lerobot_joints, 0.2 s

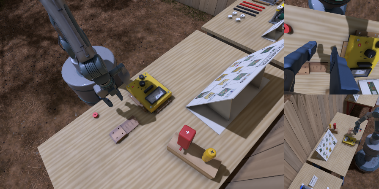R joints 5 9 141 15 30 -10, 360 7 69, 2 13 -99, 13 98 13, 43. Torso joints 100. Base. Camera 791 -85 697, -49 25 -84, 62 78 -13
{"j1.pos": 4.7, "j2.pos": 9.0, "j3.pos": 141.0, "j4.pos": 15.5, "j5.pos": 30.3, "j6.pos": -10.4, "grip.pos": 48, "t1.pos": 99.7, "forward.pos": 0.0, "left.pos": 0.0, "turn_left.pos": 0.0}

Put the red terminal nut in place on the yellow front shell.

{"j1.pos": 13.2, "j2.pos": 10.6, "j3.pos": 140.8, "j4.pos": 11.8, "j5.pos": 31.7, "j6.pos": -36.6, "grip.pos": 48, "t1.pos": 99.7, "forward.pos": 0.1, "left.pos": 0.0, "turn_left.pos": 0.0}
